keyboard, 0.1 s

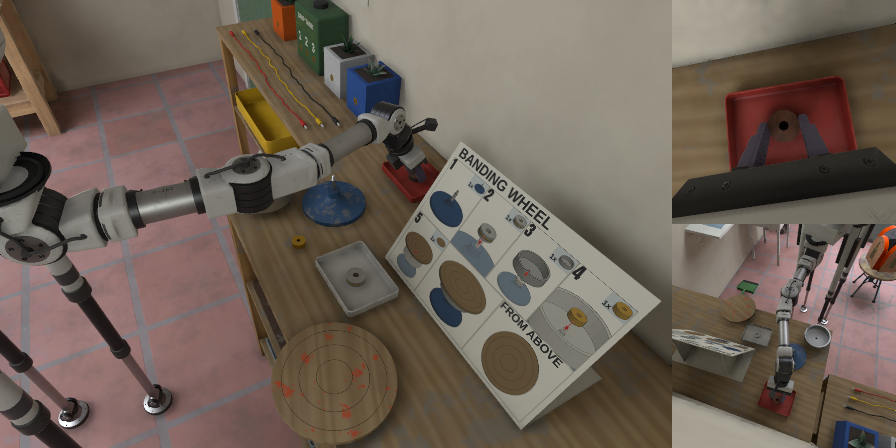R 207 743 934, 42 88 24, 49 0 -87, 41. Base. Camera 766, 0 71 71, 100 0 0

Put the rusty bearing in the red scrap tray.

> f1 z10
